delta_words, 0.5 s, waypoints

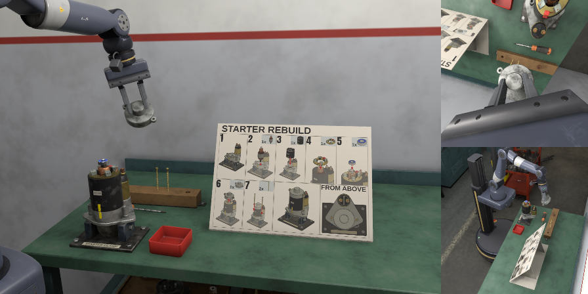R -234 172 1046, 18 97 17, -93 22 -29, 35. Camera 495, -1 27 96, 100 2 0

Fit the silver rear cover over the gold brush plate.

R left 20 up 3 near 38 tipaway 5 cw 40 tipleft 16 close 35
